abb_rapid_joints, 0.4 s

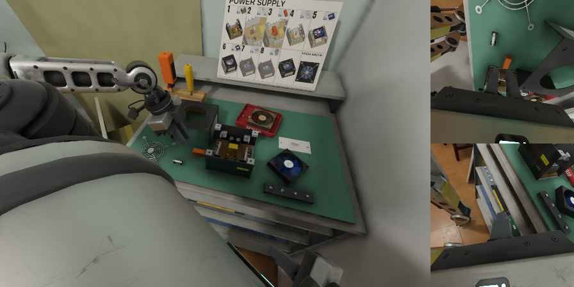R joints -28 9 -17 131 -136 74 -97, 231 -13 29, 16 76 -63, 86 20 47, 0. L joints 94 109 -113 130 -91 60 -40, 275 358 108, 19 -29 -94, 85 52 1, 16. Torso joints 478. Base. Head 44 51. Camera 95 53 505, 45 44 -78, 69 -72 0
T_ROB_R: MoveAbsJ [-28.4,9.4,-16.8,131.2,-136.5,74.2,-97.2], vmax, fine, tool0;
T_ROB_R: g_MoveTo 0.0;
T_ROB_L: MoveAbsJ [94.0,108.7,-113.3,129.9,-90.8,59.6,-40.3], vmax, fine, tool0;
T_ROB_L: g_MoveTo 16.0;
Set_torso [478.0];
Set_base [0.0,0.0,0.0];
Set_head [43.9,51.0];

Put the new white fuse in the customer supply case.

T_ROB_R: MoveAbsJ [-28.4,9.3,-16.8,131.1,-136.5,74.0,-97.4], vmax, fine, tool0;
T_ROB_R: g_MoveTo 0.1;
T_ROB_L: MoveAbsJ [89.8,112.9,-122.8,130.2,-97.5,50.0,-44.2], vmax, fine, tool0;
Set_base [-0.1,0.1,0.0];
Set_head [43.8,50.9];
